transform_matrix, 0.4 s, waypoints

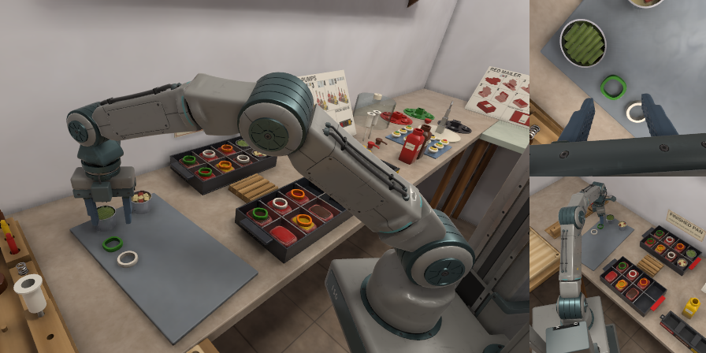R 669 -215 90, -1 0 -100, -100 -6 1, 57. Base. Camera 474 368 578, -19 -83 -53, -98 15 12
matrix: 0.060 -0.998 -0.006 0.669 -0.998 -0.060 0.001 -0.215 -0.001 0.006 -1.000 0.090; gripper: 0.057
base: 0.000 0.000 0.000

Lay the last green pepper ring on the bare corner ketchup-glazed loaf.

matrix: 0.054 -0.999 0.003 0.678 -0.999 -0.054 0.000 -0.213 0.000 -0.003 -1.000 0.083
